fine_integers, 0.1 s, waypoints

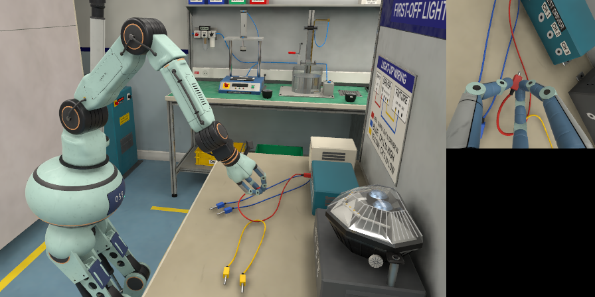R 581 -89 72, 56 30 -77, 52 -85 5, 6, tips 0 -23 145, 7 1 147, -3 1 146. Base. Camera 599 -1148 608, -12 93 -35, 99 13 0
58091,-8923,7236,-27253,-7892,-9908,643,0,-2342,14526,677,101,14716,-323,103,14556,0,0,0

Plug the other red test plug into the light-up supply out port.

59655,-2198,8963,-28060,-6828,-9929,1849,0,-739,13822,-1925,-1118,12801,1898,-1114,12832,26,-65,0
